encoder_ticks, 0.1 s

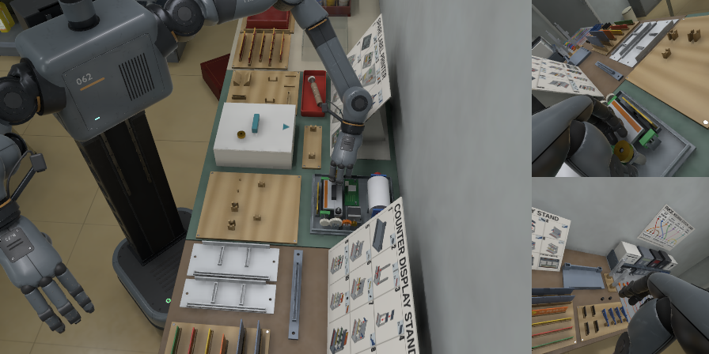R joints 34 71 0 122 69 -97 40, 540 -321 475, 0 0 -100, 100 0 0, 96, tips 17 -13 122, 29 106 123, 6 107 125, -18 107 121. L joints 43 89 -91 83 -22 37 75, 466 421 80, -3 6 -100, -52 85 7, 38, tips 17 -18 124, 26 -73 125, 6 -73 124, -13 -40 67. Torso joints 736. Base. Camera 1017 -272 1125, -50 39 -77, 65 76 -5
2429,2861,2045,3440,2829,940,2498,96,17,-13,122,29,106,123,6,107,125,-18,107,121,2540,3062,1008,2988,1800,2469,2900,38,17,-18,124,26,-73,125,6,-73,124,-13,-40,67,736,0,0,2048

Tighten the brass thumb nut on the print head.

2431,2861,2044,3439,2829,939,2498,96,17,-13,122,29,106,124,6,107,125,-18,107,121,2540,3062,1008,2988,1799,2469,2901,36,17,-20,124,26,-73,125,6,-73,124,-13,-41,66,736,0,0,2048
